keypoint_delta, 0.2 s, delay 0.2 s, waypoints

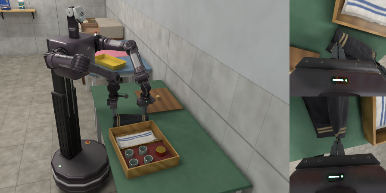R -175 929 1432, 0 100 0, 10 0 -99, 2. L 40 927 1460, 0 100 0, -85 0 -52, 2. Base. Camera 1027, 2 48 88, 100 -5 0

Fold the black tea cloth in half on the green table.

R500530560501500496499500504 L500530550504500502496500498 B501499500
